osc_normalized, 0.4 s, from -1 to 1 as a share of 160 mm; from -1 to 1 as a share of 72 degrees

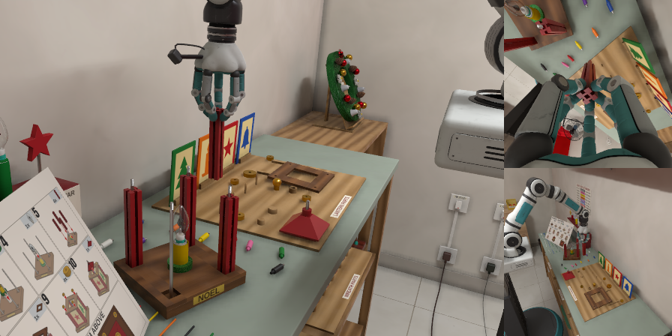R 614 89 281, 0 0 -100, -8 -100 0, 18, tips 0 -19 147, 17 -4 145, 8 14 146, -7 15 145, -16 -5 146. Base. Camera 145 988 526, 37 -87 -34, -91 -41 6

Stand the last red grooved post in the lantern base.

[-0.130, 0.497, 0.429, -0.003, -0.001, -0.065, 0.96, 0.000, 0.000, 0.000, -0.002, -0.007, 0.002, 0.008, -0.004, 0.001, -0.013, -0.005, 0.008, 0.000, 0.000, 0.000, 0.000, 0.000, 0.000]
